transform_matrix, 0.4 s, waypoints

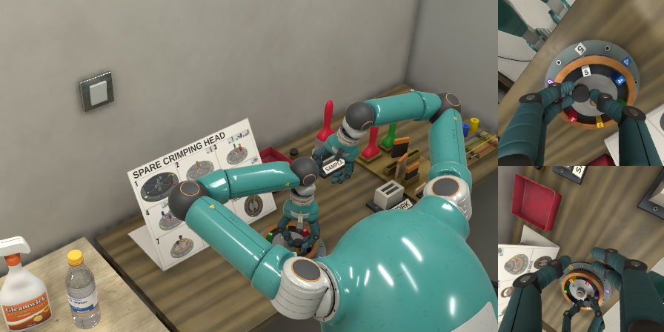R 427 -161 965, 31 6 -95, -80 -52 -29, 30, tips 0 -24 145, 12 23 147, -12 23 146. L 342 9 870, -1 0 -100, 72 70 -1, 21, tips 0 21 146, 12 -17 146, -12 -17 147. Base. Camera -616 921 2172, 62 -48 -63, -60 -80 2
right matrix: 0.510 -0.803 0.307 0.427 -0.853 -0.519 0.059 -0.161 0.112 -0.292 -0.950 0.965; gripper: 0.030; thumb: 0.000 -0.024 0.145; index: 0.012 0.023 0.147; middle: -0.012 0.023 0.146
left matrix: -0.697 0.717 -0.007 0.342 0.717 0.697 -0.001 0.009 0.004 -0.006 -1.000 0.870; gripper: 0.021; thumb: 0.000 0.021 0.146; index: 0.012 -0.017 0.146; middle: -0.012 -0.017 0.147
base: 0.000 0.000 0.000

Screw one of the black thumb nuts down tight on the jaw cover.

right matrix: 0.510 -0.804 0.307 0.427 -0.853 -0.519 0.059 -0.161 0.112 -0.292 -0.950 0.965; thumb: 0.000 -0.025 0.145
left matrix: 0.127 0.992 -0.006 0.342 0.992 -0.127 0.005 0.008 0.004 -0.006 -1.000 0.869; gripper: 0.002; thumb: 0.000 -0.003 0.135; index: 0.012 0.000 0.140; middle: -0.012 0.000 0.140
